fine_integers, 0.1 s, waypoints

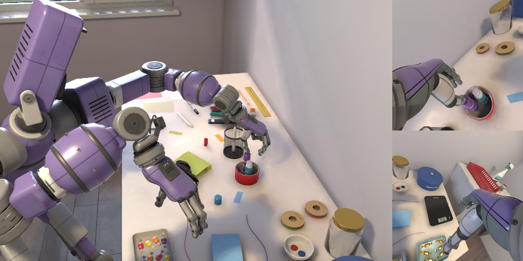R 603 13 313, 0 0 -100, 100 0 0, 96, tips 15 -12 123, 21 106 124, 4 106 125, -13 107 122. L 495 568 115, 2 0 -100, -87 -50 -1, 28, tips 16 -26 124, 24 -68 125, 6 -69 125, -10 -40 66. Camera 988 -462 913, -49 68 -54, 81 59 0
60264,1252,31342,22199,22219,30,9600,1492,-1201,12307,2112,10563,12425,393,10632,12533,-1256,10666,12163,49529,56828,11461,-27150,15662,-221,2788,1562,-2569,12394,2419,-6814,12549,646,-6899,12549,-997,-3988,6563

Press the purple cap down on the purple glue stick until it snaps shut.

60352,1360,31260,22202,22218,-3,9600,1492,-1200,12307,2112,10562,12425,393,10631,12533,-1256,10666,12164,49100,56962,9578,-27244,15684,-64,2965,1426,-2395,12475,2413,-6765,12546,644,-6906,12546,-1000,-4071,6494
